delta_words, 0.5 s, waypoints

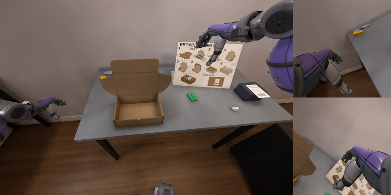R 222 192 397, -6 95 30, -20 -31 93, 76, tips 14 1 124, 21 92 125, 4 92 125, -13 93 122. L -470 484 325, 10 99 10, 26 7 -96, 89, tips 15 5 124, 21 -99 125, 4 -99 125, -13 -99 122. Base. Head 0 49. Camera 1371, 0 75 66, 100 0 0

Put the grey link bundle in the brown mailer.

R right 1 down 2 away 1 tipaway 0 open 1t500500500i500500500r500500500 L right 1 away 1 tipaway 0 close 1t500499500i500501500m500500500r500500500 B632498350
